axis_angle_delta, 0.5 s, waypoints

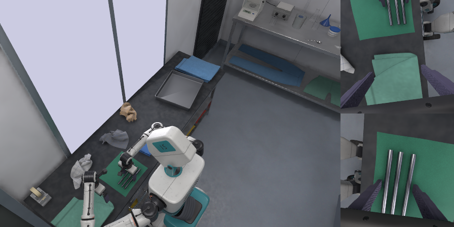R 377 65 18, -1 0 -100, 100 4 -1, 83. L 393 310 168, 0 0 -100, -100 -5 0, 128. Base. Camera -202 532 1639, 33 -53 -78, -81 -58 6

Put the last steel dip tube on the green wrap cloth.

right position: 0.0 0.0 0.0; rotation: 0.65 -0.38 0.66 0.5; gripper: 7.7
left position: 0.0 0.0 0.0; rotation: 0.45 -0.82 -0.35 0.2
base: 0.0 0.0 0.0
